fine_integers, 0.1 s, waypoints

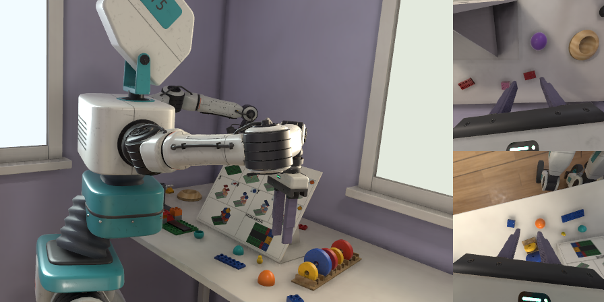R 389 -280 156, 0 0 -100, 6 100 0, 46. L 594 370 124, 0 0 -100, -41 91 0, 63. Base. Camera -228 -1257 584, 41 89 -19, 91 -40 7
38881,-28002,15607,970,31387,-56,4589,59438,37010,12355,6596,-30681,17,6255,0,0,0

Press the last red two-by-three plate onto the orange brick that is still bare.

38813,-28060,15581,970,31391,-60,4588,59944,37887,6164,8192,-30388,36,6255,-1,1,3
